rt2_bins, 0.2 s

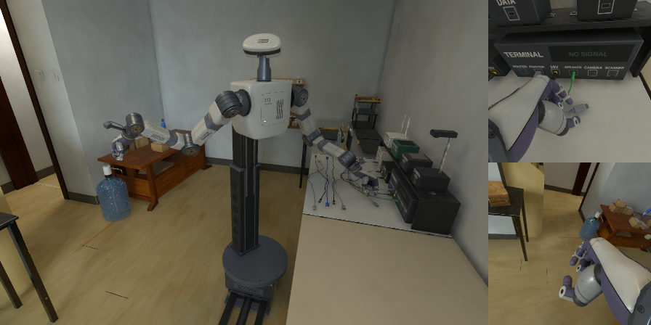R -191 -692 288, 5 -33 -94, -99 -13 0, 11, tips 17 28 106, 17 66 108, 7 43 74, -10 40 66, -21 39 59. L 502 384 59, 44 -24 -87, -47 -88 0, 14, tips 15 -26 125, 15 -68 125, 6 -43 74, -10 -40 66, -22 -39 60. Base. Camera 1029 -828 719, -75 54 -39, 59 81 -1

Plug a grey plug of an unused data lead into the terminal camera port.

0 128 128 128 128 128 128 224 128 128 128 128 128 128 128 128 128 128 128 128 128 128 128 134 130 121 128 128 127 217 128 128 128 128 128 128 128 128 128 128 128 128 128 128 128 128 128 128
